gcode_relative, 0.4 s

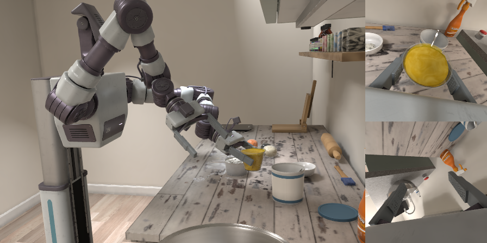R 523 -219 224, 69 -40 -61, 67 68 31, 104. L 644 1 115, 83 -35 -43, -38 -92 1, 81. Camera 704 -1183 470, -25 95 -18, 97 25 -5

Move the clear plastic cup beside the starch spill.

T1 G91 G1 X18.0 Y15.5 Z-16.3 A-11.6 B2.7 C21.5 S104.0
T2 G91 G1 X-1.1 Y-1.5 Z-57.2 A0.0 B0.0 C0.0 S74.0
